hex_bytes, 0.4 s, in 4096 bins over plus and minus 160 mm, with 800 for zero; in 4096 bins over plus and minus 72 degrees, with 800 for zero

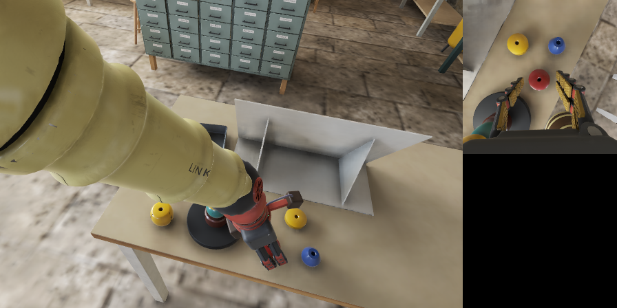R 120 556 232, 36 93 10, 27 -1 -96, 76. Camera 604, 5 74 67, 100 -6 0

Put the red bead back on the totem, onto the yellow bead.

7C67F88AE800800800798
